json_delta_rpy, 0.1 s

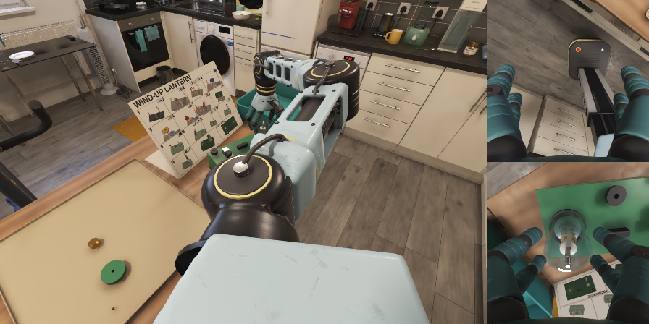R 72 -757 149, 0 0 -100, 81 59 0, 55, tips 19 -36 131, 19 35 131, -19 35 131, -19 -35 131. L 328 226 345, 0 0 -100, 0 -100 0, 112, tips 19 66 131, 19 -66 131, -19 -66 131, -19 66 131. Base. Head -83 44. Camera 61 -84 622, 9 -71 -69, -99 -12 0

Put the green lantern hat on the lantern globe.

{"right": {"position": {"x": 1.7, "y": 1.0, "z": 10.2}, "rotation": {"roll": 0.0, "pitch": 0.1, "yaw": 0.3}, "grip": 0.52}}
